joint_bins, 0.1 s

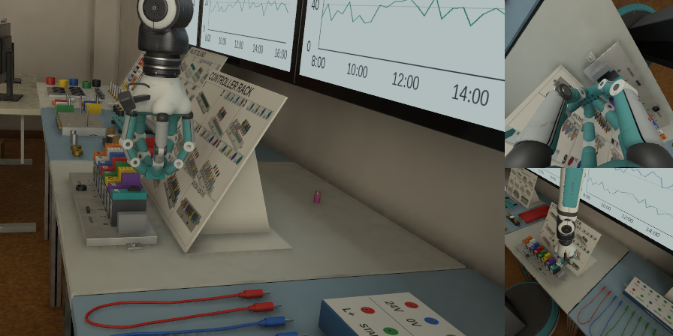R joints 44 64 123 -9 -6 -121, 297 -221 913, 0 2 -100, 6 100 2, 12, tips 0 -14 147, 21 -6 146, 8 11 146, -8 11 145, -20 -7 146. Torso joints 983. Base. Camera 124 -1185 1160, 32 92 -24, 95 -31 9

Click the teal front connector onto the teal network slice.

126 131 133 133 121 120 0 128 128 128 128 128 128 128 128 128 128 128 128 128 128 128 128 128 128 128
